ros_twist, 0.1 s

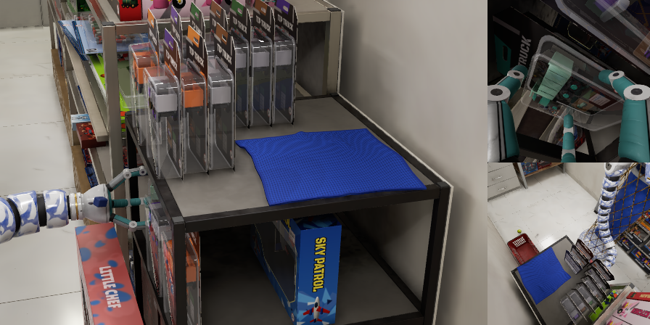R 593 295 677, 100 -5 0, 0 0 -100, 111, tips 0 -75 147, 52 28 147, -49 28 148. Camera 344 -1243 1472, 26 87 -41, 96 -29 1

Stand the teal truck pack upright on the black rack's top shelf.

twist: {linear: {x: 0.000, y: 0.000, z: 0.000}, angular: {x: 0.00, y: 0.00, z: 0.00}}
gripper: {position: 0.096}
thumb: {thumb_x: 0.010, thumb_y: -0.035, thumb_z: -0.015}
index: {index_x: 0.050, index_y: 0.018, index_z: 0.004}
middle: {middle_x: -0.041, middle_y: 0.017, middle_z: -0.007}
